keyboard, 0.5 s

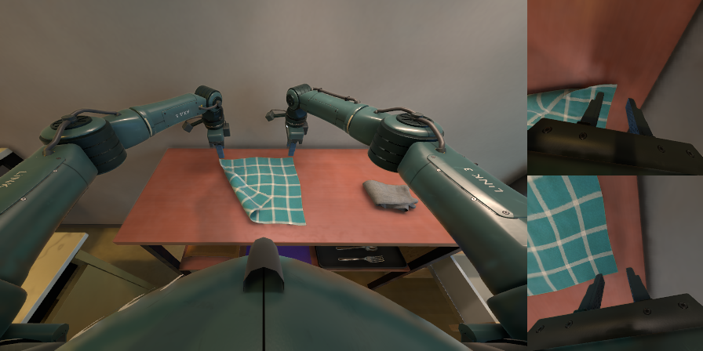R 103 426 540, 0 99 12, -3 -12 99, 40. L -162 428 528, -2 99 11, -14 -11 98, 40. Base. Head 0 47. Camera 1267, 0 73 68, 100 0 0

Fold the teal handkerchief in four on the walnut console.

R> f3 L> d1 f3
